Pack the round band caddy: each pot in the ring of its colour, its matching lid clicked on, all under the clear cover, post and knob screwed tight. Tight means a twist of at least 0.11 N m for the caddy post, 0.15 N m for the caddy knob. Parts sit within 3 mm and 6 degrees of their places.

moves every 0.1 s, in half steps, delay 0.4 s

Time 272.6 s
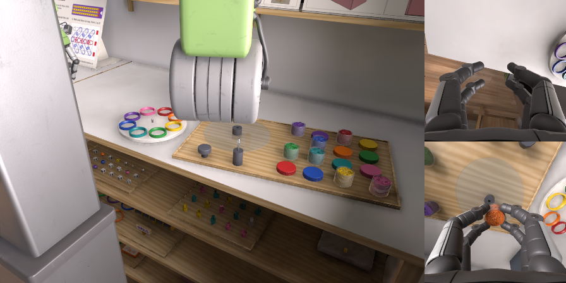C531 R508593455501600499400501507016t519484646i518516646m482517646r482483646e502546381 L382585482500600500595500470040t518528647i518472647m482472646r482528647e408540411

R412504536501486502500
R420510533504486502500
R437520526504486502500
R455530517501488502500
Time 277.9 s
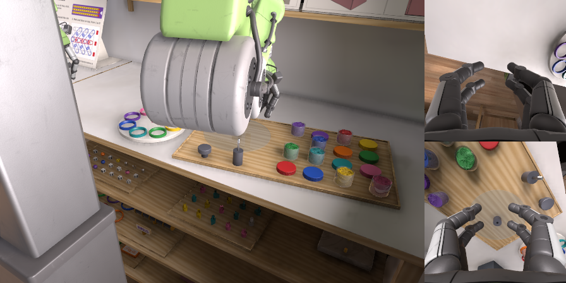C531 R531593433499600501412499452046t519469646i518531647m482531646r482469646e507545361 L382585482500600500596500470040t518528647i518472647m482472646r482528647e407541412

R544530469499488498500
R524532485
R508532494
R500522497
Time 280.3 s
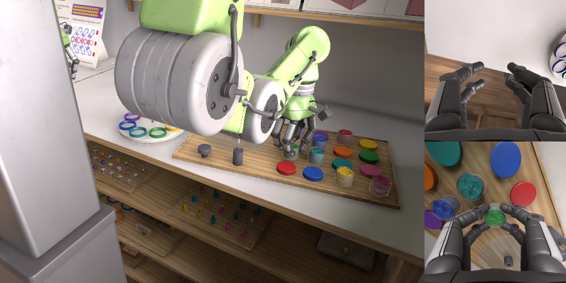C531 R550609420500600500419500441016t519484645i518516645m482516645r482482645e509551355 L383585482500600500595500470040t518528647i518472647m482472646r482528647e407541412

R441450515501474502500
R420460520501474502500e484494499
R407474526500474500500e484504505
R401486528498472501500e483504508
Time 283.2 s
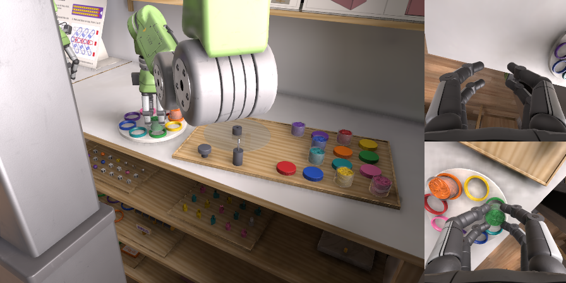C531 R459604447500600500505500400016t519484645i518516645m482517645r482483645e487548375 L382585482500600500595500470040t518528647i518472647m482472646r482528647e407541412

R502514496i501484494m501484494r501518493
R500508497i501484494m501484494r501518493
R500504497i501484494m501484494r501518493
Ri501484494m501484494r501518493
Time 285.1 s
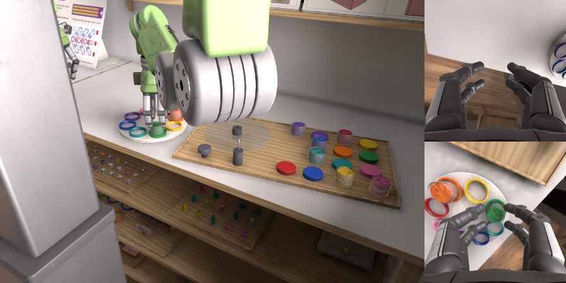C531 R461601448500600501497501400042t519470646i518529646m482529646r482471646e487547375 L382585482500600500595500470040t518528647i518472647m482472646r482528647e407541412

R598488501500536500500
R601496501499536498500
R600498502499536498500
R598498501499536498500
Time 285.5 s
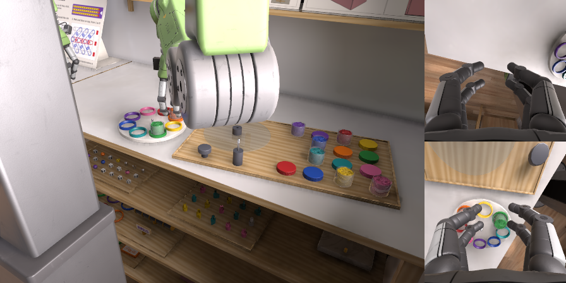C531 R479594448499600501472501404046t518469647i518531647m482531647r482469647e493546373 L382585482500600500595500470040t518528647i518472647m482472646r482528647e407541412

R600498500499536498500
R600500500499536498500
R598500501502536499500
R598498501502534499500
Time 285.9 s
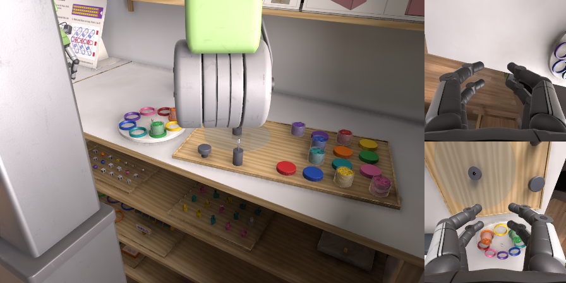C531 R501593449499600500446500416046t518469647i518531647m482531647r482469647e500546373 L382585482500600500595500470040t518528647i518472647m482472646r482528647e407541412

R601498501500534497500
R598500501499536498500
R598500501500536500500
R598502501502536499500
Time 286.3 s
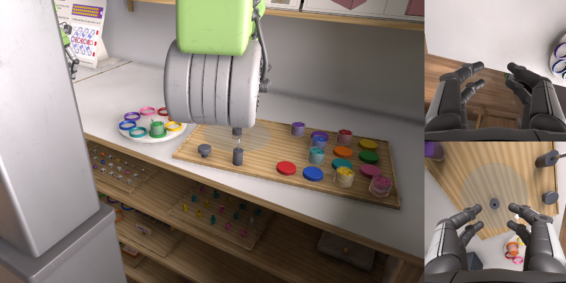C531 R523593449499600500426500433046t518469647i518531647m482531647r482469647e507546375 L382585482500600500595500470040t518528647i518472647m482472646r482528647e407541412

R596506500500536497500
R590510500500534497500
R572520498502530499500
R549530498502522499500
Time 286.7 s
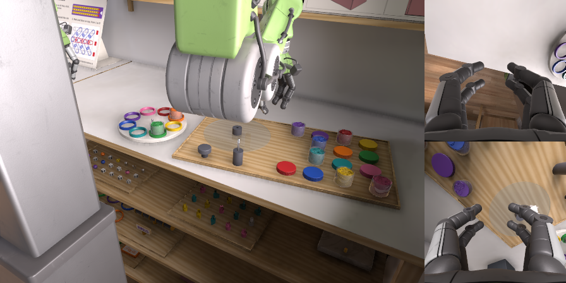C531 R545594450499600500410499456046t518469647i518531647m482531647r482469647e516545380 L382585482500600500595500470040t518528647i518472647m482472646r482528647e407541412

R524532499500512497500
R506528498
R499520498
R499512498
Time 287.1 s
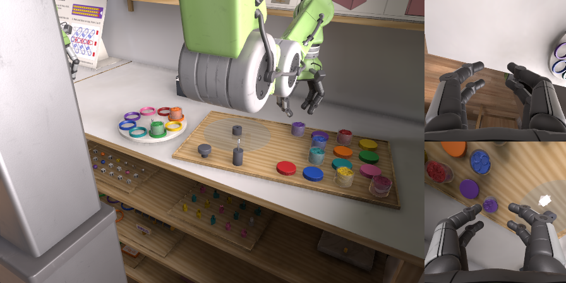C531 R561598450499600499403499477046t518469647i518531647m482531647r482469647e524545383 L383585482500600500595500470040t518528647i518472647m482472646r482528647e407541412

R499506498
hold
hold
hold
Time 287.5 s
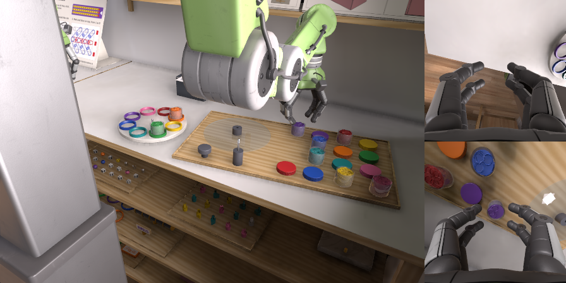C531 R562603450500600499402500479046t518469647i518531647m482531647r482469647e524547383 L382585482500600500595500470040t518528647i518472647m482472646r482528647e407541412

R499514498t500506500i500494500m500494500r500506500
R499528498t500511500i500488500m500489500r500512500
R499526498t500512500i500487500m500488500r500513500
R500516497t500505500i500495500m500495500r500505500
R499508496t500505499i500493498m500493498r500507498
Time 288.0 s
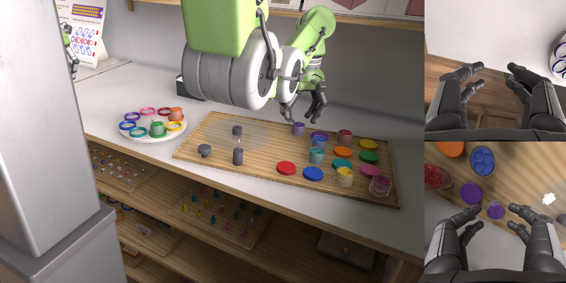C531 R562604450500600500402500479046t518469647i518531647m482531647r482469647e524548383 L383585482500600500595500470040t518528647i518472647m482472646r482528647e407541412

Rt500510497i500486495m500486495r500514495
R499502498t500514495i500480492m500480492r500521492
Rt500511496i500485494m500484494r500516494
Rt500508497i500488496m500488496r500512496
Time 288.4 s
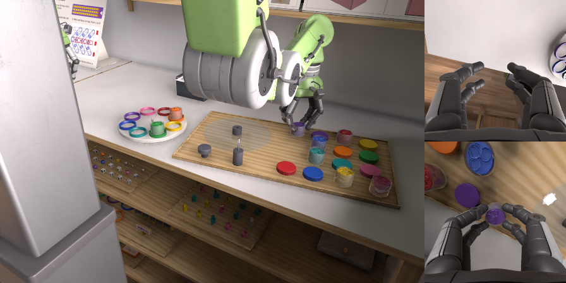C531 R561609450500600499402500479023t518481647i518520647m482520647r482480647e524549383 L383585482500600500595500470040t518528647i518472647m482472646r482528647e407541412

R500500497t500507497
R500498497
R500490497
R499480498
R494466499501504502500
R484454499501506502500
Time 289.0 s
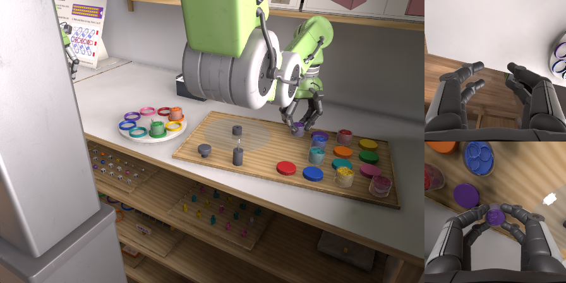C531 R561609450500600500402500479018t519483646i518517646m482518646r482483646e524549383 L383585482500600500595500470040t518528647i518472647m482472646r482528647e407541412

R464446505500508500500
R439448509500508500500t500509496i500486495m500486495r500514494
R418460512500508500500t500510496i500485494m500484494r500516493
R405474514498508501500t500512495i500483493m500482493r500518492
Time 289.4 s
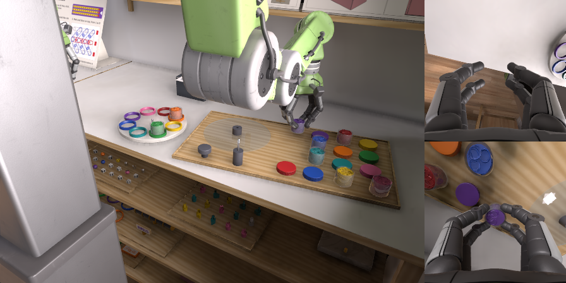C531 R560604450500600500402500481018t519483646i518517646m482518646r482483646e523548383 L383585482500600500595500470040t518528647i518472647m482472646r482528647e407541412

R399486516498506501500
R398494517498506501500t499511496e461496505 Le501502502
R399498516498508501500t499509497i500485495m500485495r500515495
R399498516501508502500t499507497i500487495m500487495r500513495
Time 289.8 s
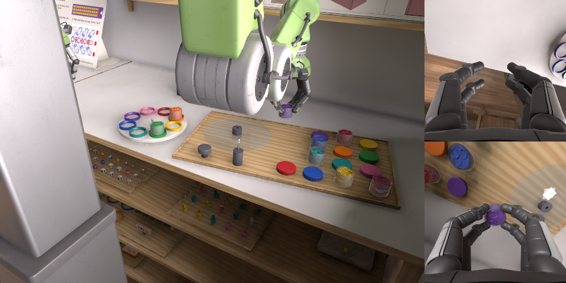C531 R546594453500600501401501487017t519484646i518517646m482518646r482483646e516547382 L382585482500600500595500470040t518528647i518472647m482472646r482528647e407541412

R398500515501508502500i500489496m500488496r500512496
R398498515501508502500
R399498516501506502500t500509497i501487495m501486495r501514495
R399498516501506502500t500507498i501489496m501488496r501512496
